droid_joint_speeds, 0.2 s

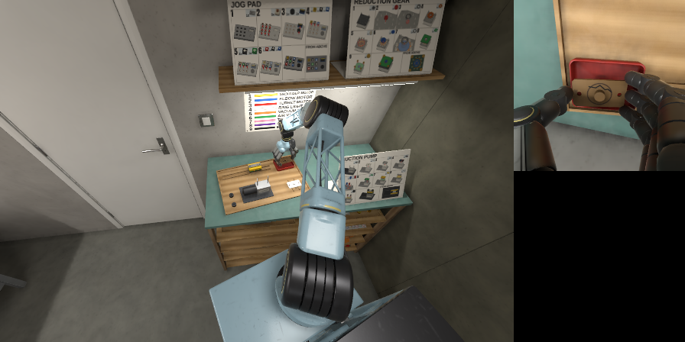R joints 40 73 21 66 -34 46 -90, 786 -422 949, -1 -7 -100, 16 98 -7, 79, tips 0 -52 176, 30 45 179, 0 51 178, -30 45 178. Torso joints 767. Camera 11 169 1916, 59 -29 -75, -44 -90 0

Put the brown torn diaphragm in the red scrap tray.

[-0.01, 0.08, -0.01, -0.06, 0.00, -0.02, -0.01, 0.57, 0.000, 0.000, 0.000, 0.000, 0.000, 0.000, 0.000, 0.000, 0.000, 0.000, 0.000, 0.000, 0.001]
